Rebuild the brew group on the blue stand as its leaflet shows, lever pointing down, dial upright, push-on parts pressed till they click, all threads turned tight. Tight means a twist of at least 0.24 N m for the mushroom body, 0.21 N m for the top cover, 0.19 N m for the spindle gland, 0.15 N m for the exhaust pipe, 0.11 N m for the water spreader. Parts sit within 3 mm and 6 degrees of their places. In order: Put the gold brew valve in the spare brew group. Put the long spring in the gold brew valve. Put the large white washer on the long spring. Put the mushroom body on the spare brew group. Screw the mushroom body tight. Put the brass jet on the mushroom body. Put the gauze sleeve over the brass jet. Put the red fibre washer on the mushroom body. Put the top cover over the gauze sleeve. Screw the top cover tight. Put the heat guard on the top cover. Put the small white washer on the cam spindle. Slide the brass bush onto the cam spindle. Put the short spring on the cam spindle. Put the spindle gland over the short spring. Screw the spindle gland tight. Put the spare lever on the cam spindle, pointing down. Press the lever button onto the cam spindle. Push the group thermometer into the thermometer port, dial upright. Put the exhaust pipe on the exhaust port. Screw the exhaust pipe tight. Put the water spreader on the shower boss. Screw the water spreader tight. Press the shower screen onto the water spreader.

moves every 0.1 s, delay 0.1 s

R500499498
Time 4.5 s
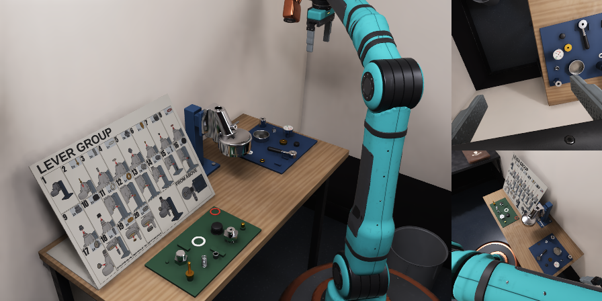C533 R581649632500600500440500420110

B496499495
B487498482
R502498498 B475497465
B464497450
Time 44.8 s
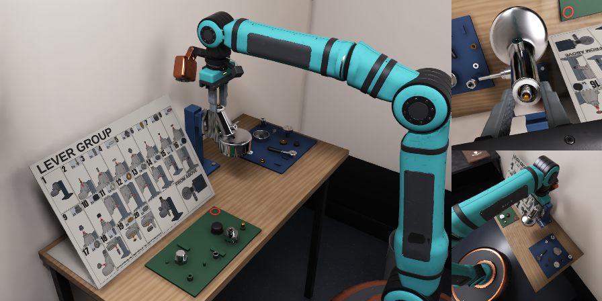C533 R496667554500600500441500420035

R503500500
R503500499
R502500498
R501501498
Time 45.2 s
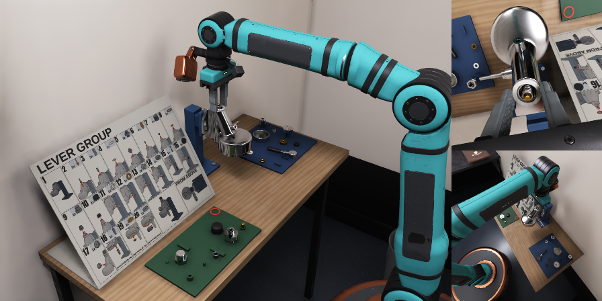C533 R496667554500600500440500420035

R501501499
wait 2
R501501500500500500510
R501501500500500500509
hold
R501499499
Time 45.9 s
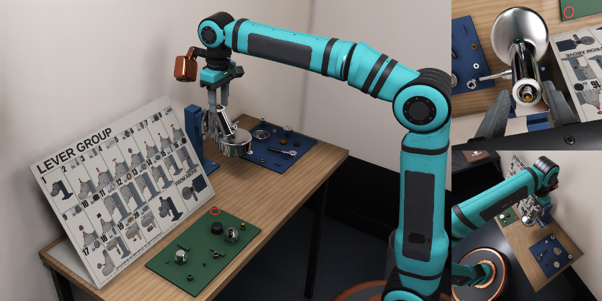C533 R496667554500600500441500420044

hold
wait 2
R501497500
R502496500
hold
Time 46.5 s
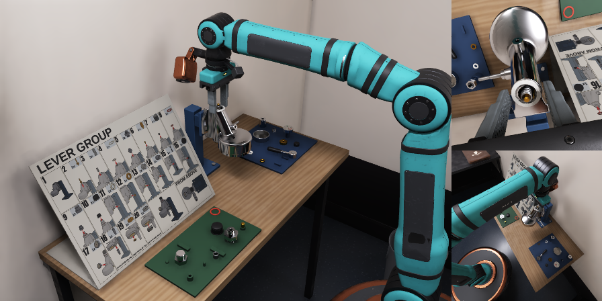C533 R496667554500600500441500420044

hold
R501498499500500500497
hold
R501498499500500500497
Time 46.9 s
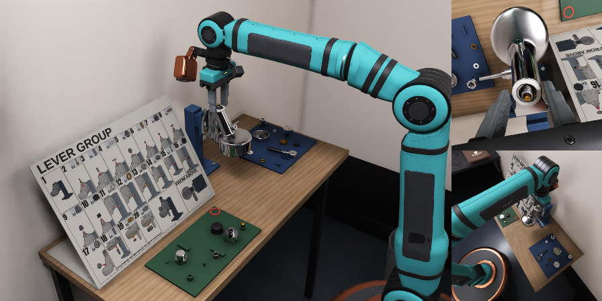C533 R496667554500600500441500420041

hold
R502499500500500500497
hold
R501499500500500500497
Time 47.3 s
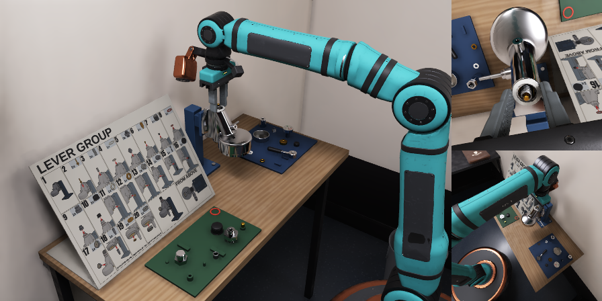C533 R496667554500600500441500420036

hold
hold
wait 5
R501500500500500500490
R501500500500500500490
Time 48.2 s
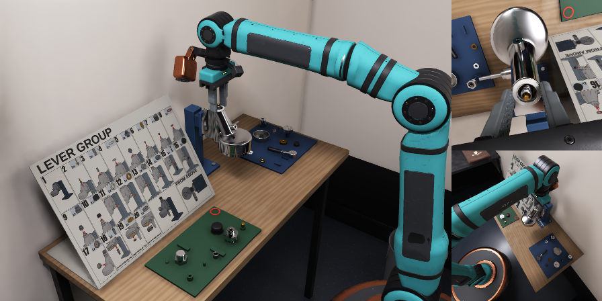C533 R496667554500600500441500420035

R501500500500500500490
R501500500500500501510
hold
hold
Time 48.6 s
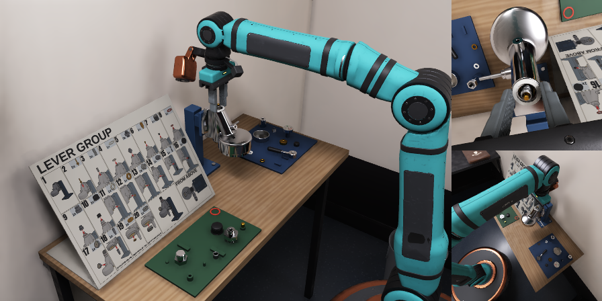C533 R496667554500600500440500420041

hold
hold
hold
R502489500
R503481499
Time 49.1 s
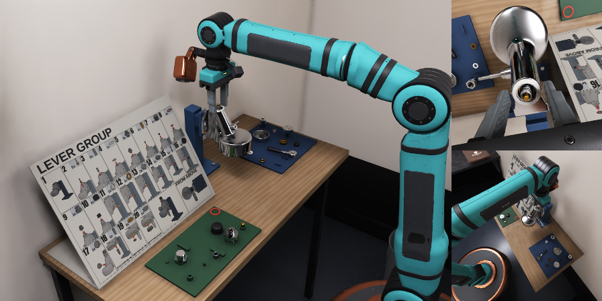C533 R496667554500600500441500420045

R507478493500502500500
R513484484501505499500
R520498470501508499500
R524512457502510498500
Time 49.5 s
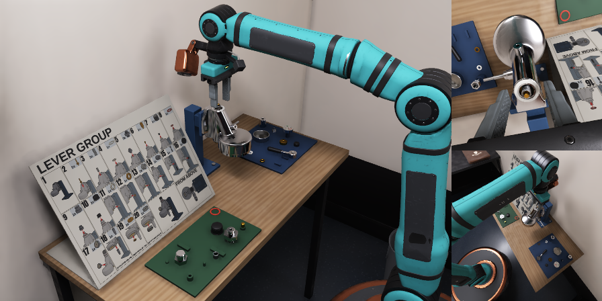C533 R498662551500600501438501422045

R522527448501508499500
R516536444500506499500
R507542442498502500500
R501544442497499500491
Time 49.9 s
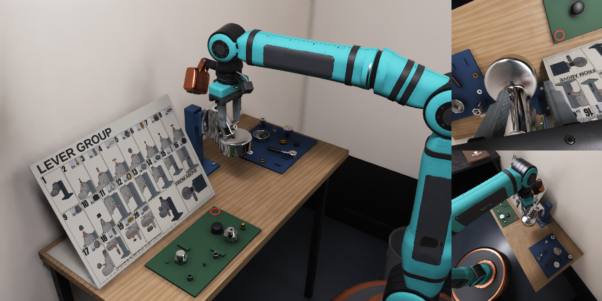C533 R505673531502600501431502428045

R499545442497497501500
R499546443498497501500
R501546443499496501500
R501547444500496500500
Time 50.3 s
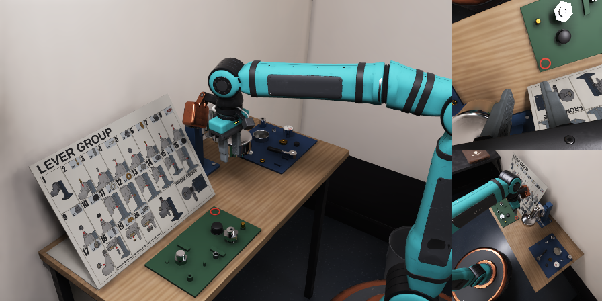C533 R504689512502600499433501425036

R502547444500496500500
R502547445500496501500
R501545448500496502500
R501540453500496502500
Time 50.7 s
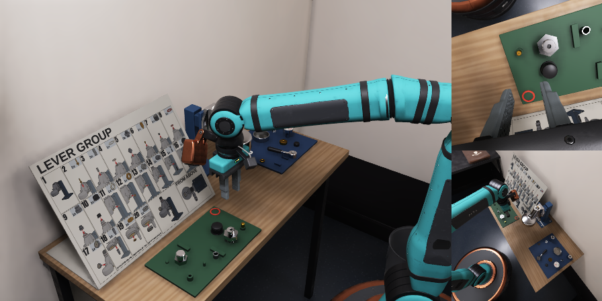C533 R504706493501600500437501422036

R500531463499496502500
R501522474
R501512486
hold
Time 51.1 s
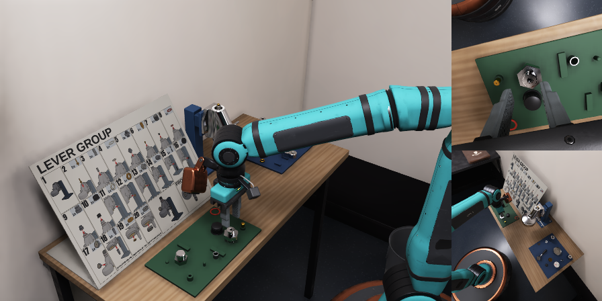C533 R504715483500600500440500420036

hold
R501499499
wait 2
R501505499
R501511499
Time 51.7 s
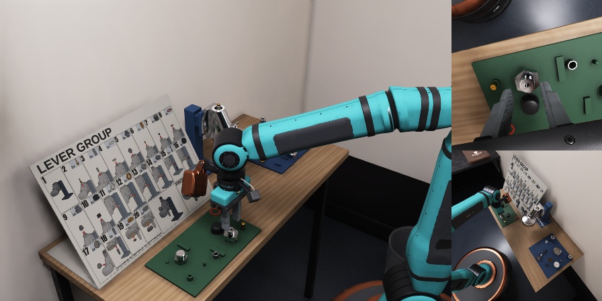C533 R504716482500600500440500420036

R501515499
R501515500
R501512500
R501509500
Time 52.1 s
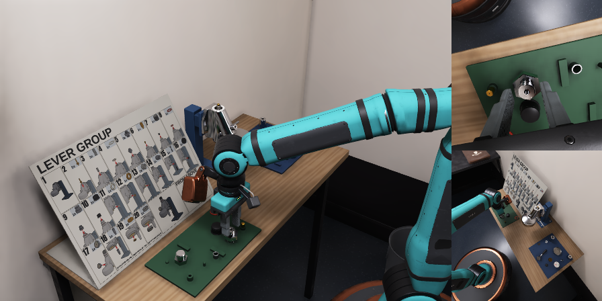C533 R504721482500600500440500420036

R501505500
hold
hold
R501499499500500500464
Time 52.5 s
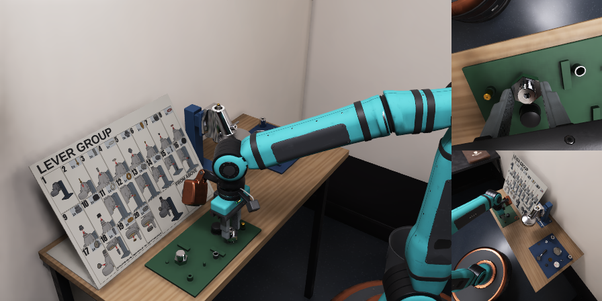C533 R504723482500600500440500420036

hold
hold
hold
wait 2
R501489500
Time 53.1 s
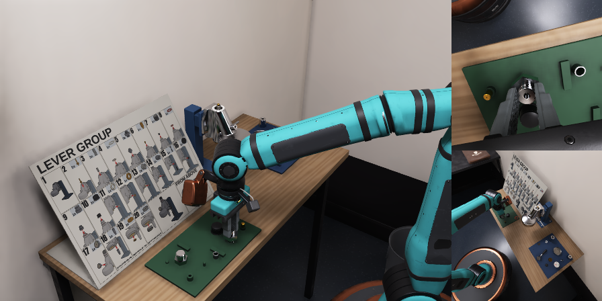C533 R504723482500600500440500420022

R501479501500498500500
R501465506500491500500
R500457512500481500500
R498451523499467500500
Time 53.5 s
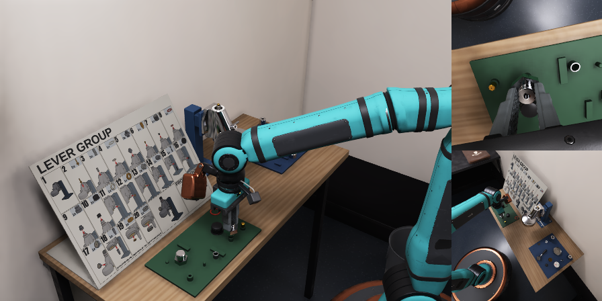C533 R504714484500600500448500415022

R497449533499455500500
R495448541499446500500
R494447546500442501500
R493447549501441501500
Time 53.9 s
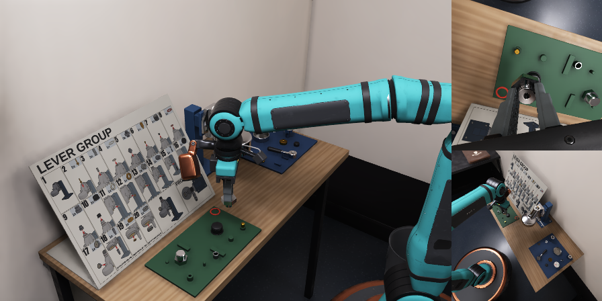C533 R502696496500600498504498400022

R493446552502441501500
R492445552502441502500
R491445552503441503500
R491445551504441503500
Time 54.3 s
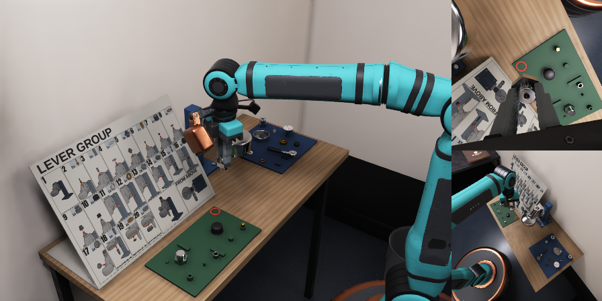C533 R499678514498600500568501426022

R491445551504440504500
R492446552504440503500
R494450554504440501500
R497457555504441499500
